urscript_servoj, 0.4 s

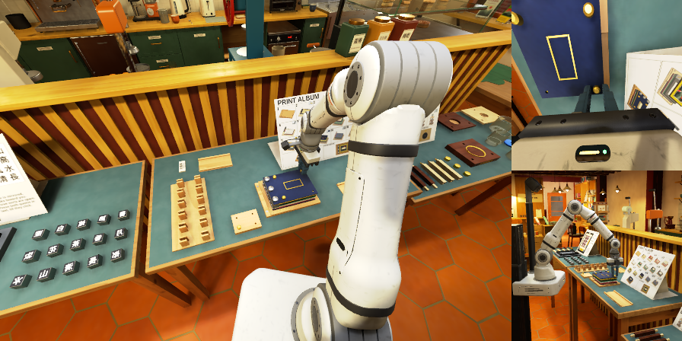R joints -7 29 110 -1 41 73, 554 59 65, 1 -1 -100, 91 42 0, 21. Torso joints 467. Base. Head 9 49. Camera 1 162 667, 65 10 -75, 16 -99 0
servoj([-0.1244, 0.4981, 1.9238, -0.0185, 0.7145, 1.2728])
rq_move(206)
set_torso([0.467])
set_base([0.000, 0.000, 0.0000])
set_head([0.1562, 0.8549])

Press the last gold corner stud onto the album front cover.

servoj([-0.1241, 0.4856, 1.9234, -0.0177, 0.7283, 1.2716])
rq_move(194)
set_head([0.1552, 0.8552])
